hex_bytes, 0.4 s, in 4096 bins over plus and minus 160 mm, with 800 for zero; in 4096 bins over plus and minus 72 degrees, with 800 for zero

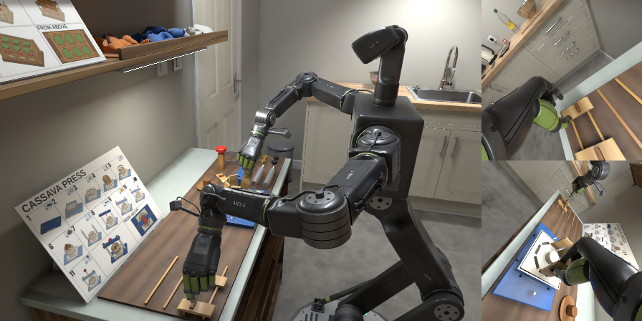R 29 568 1167, -24 97 2, -32 -6 -94, 0, tips 16 37 124, 17 55 126, 7 45 63, -10 43 56, -22 42 51. L -102 617 632, 0 100 0, 28 0 96, 25, tips 15 -19 124, 15 -75 125, 7 -44 74, -10 -40 66, -22 -39 59. Base. Camera 699, 0 40 91, 100 0 0

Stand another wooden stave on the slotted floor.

8317FD84A800800800FFF800800800800800800800800800800800800800800800800800800800800800BD9800800800800800800800800800800800800800800800800800800
